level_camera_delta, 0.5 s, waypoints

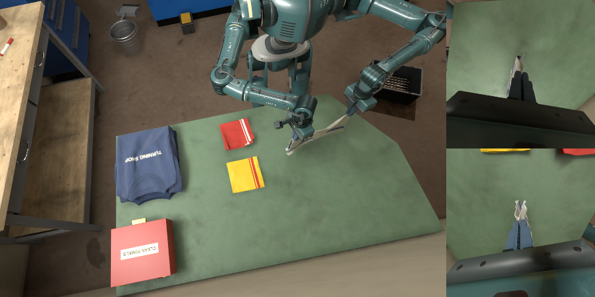R 225 855 397, 5 100 -5, -42 7 91, 2. L 459 854 500, 5 100 -6, 42 -8 -90, 2. Base. Camera 1843, -7 92 38, 100 8 0

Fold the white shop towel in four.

R550502440494458498498 L497502528495458498498 B500500500
